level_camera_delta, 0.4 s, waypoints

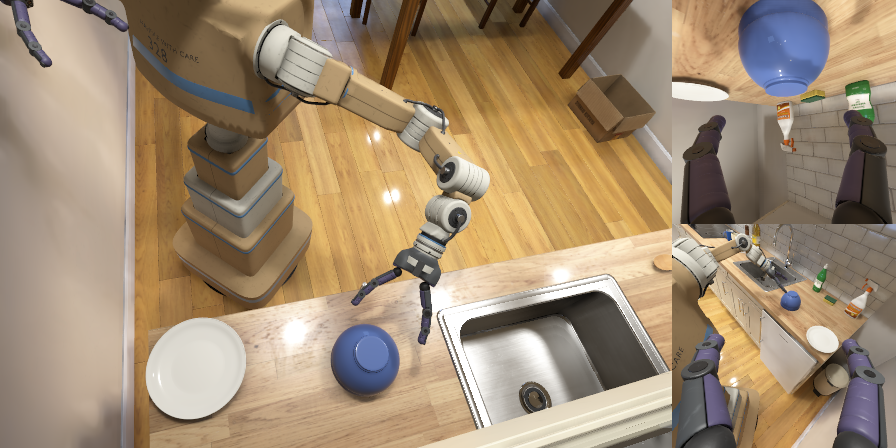R -361 444 560, 76 43 -49, -48 -14 -87, 126, tips 0 -74 146, 0 74 147. L 199 730 198, -40 56 -73, 87 -2 -49, 126, tips 0 75 146, 0 -74 147. Camera 1788, 11 87 48, 99 -12 0

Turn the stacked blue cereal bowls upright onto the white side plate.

R500500500500500500500 L497504495500500500499t500496502i500506502
